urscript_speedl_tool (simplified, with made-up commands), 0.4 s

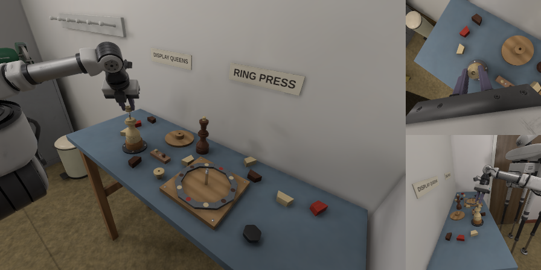R -273 307 690, -6 88 47, 99 0 13, 23. Base. Camera 498, 2 52 85, 100 -5 0

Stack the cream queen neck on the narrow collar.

speedl(in_tool([-0.001, 0.000, 0.012, 0.00, 0.00, 0.00]), a=5)
rq_move(255)
set_base([0.000, 0.000, 0.000])
